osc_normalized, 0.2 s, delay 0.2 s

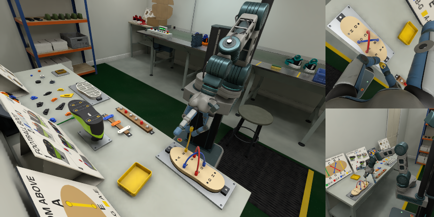R 528 125 160, 36 -5 -93, -14 -99 0, 7, tips 0 -11 158, 125 0 138, 0 14 158, -125 0 137. Base. Camera 1034 288 609, -70 -43 -57, -56 82 7

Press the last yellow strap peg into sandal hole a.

[0.000, 0.000, 0.000, 0.000, 0.000, 0.000, 1.00, 0.000, 0.018, -0.001, 0.000, 0.000, 0.000, 0.000, -0.025, -0.002, 0.000, 0.000, 0.000, 0.000, 0.000, 0.000]
